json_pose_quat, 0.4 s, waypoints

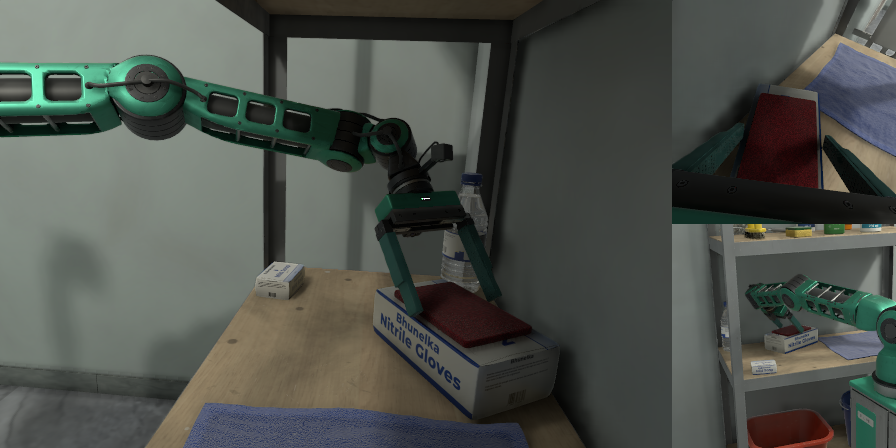R 192 -961 93, -64 -25 -73, -36 93 0, 128. Camera -381 -747 347, 97 -7 -25, -6 -100 4
{"arm": {"position": [0.192, -0.961, 0.093], "rotation": [0.363, 0.171, -0.913, 0.070], "gripper": 0.128}}

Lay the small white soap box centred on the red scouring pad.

{"arm": {"position": [0.213, -0.942, 0.112], "rotation": [0.370, 0.252, -0.888, 0.104]}}
